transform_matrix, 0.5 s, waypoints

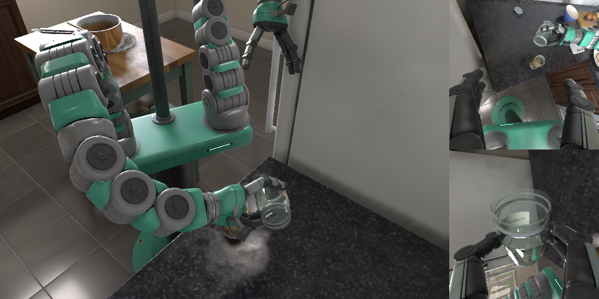R 635 51 1085, 0 94 -33, 4 -33 -94, 57, tips 0 -38 145, 12 34 146, -12 38 146. L 377 184 1246, 59 -24 -77, 1 -95 30, 126, tips 0 75 145, 12 -74 147, -12 -74 147. Camera 1040 -253 1663, -68 32 -66, 43 91 0
right matrix: 0.999 0.042 -0.001 0.635 0.015 -0.328 0.945 0.051 0.039 -0.944 -0.328 1.085; gripper: 0.057; thumb: 0.000 -0.038 0.145; index: 0.012 0.034 0.146; middle: -0.012 0.038 0.146
left matrix: 0.810 0.009 0.586 0.377 0.182 -0.954 -0.237 0.184 0.557 0.299 -0.775 1.246; gripper: 0.126; thumb: 0.000 0.075 0.145; index: 0.012 -0.074 0.147; middle: -0.012 -0.074 0.147

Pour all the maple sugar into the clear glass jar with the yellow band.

right matrix: 0.830 0.547 0.103 0.698 0.187 -0.449 0.874 0.066 0.525 -0.706 -0.475 1.056; gripper: 0.042; thumb: 0.000 -0.011 0.138; index: 0.012 0.012 0.141; middle: -0.012 0.017 0.143
left matrix: 0.811 0.008 0.586 0.377 0.182 -0.954 -0.239 0.184 0.557 0.300 -0.775 1.246
